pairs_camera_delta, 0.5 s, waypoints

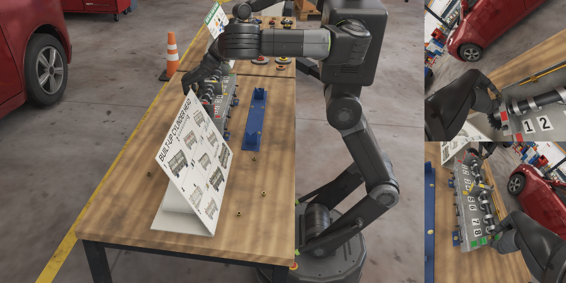R 61 -368 1783, 2 84 55, -78 36 -52, 0, tips 15 35 125, 16 57 126, 7 44 64, -10 41 57, -21 40 52. L -71 -162 1474, 1 84 54, 100 0 -2, 1, tips 15 -35 124, 16 -57 125, 7 -44 65, -10 -41 57, -21 -41 52. Base. Camera 860, -1 -84 -55

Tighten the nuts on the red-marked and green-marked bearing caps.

R: rotation rx=+0.4 ry=+31.2 rz=+20.3 grip=-1 thumb thumb_x=+3 thumb_y=+19 thumb_z=-7 index index_x=+3 index_y=-18 index_z=-7 middle middle_x=+0 middle_y=+1 middle_z=-1 ring ring_x=+0 ring_y=+0 ring_z=+0 little little_x=+0 little_y=+1 little_z=-1 | L: position x=+0 y=-1 z=+2 rotation rx=+1.0 ry=+31.5 rz=+20.2 grip=-1 thumb thumb_x=+2 thumb_y=-16 thumb_z=-5 index index_x=+3 index_y=+16 index_z=-7 middle middle_x=+0 middle_y=-1 middle_z=-2 ring ring_x=-1 ring_y=-2 ring_z=-1 little little_x=+0 little_y=-1 little_z=-1 | base forward=+0 left=+0 turn_left=+0.0
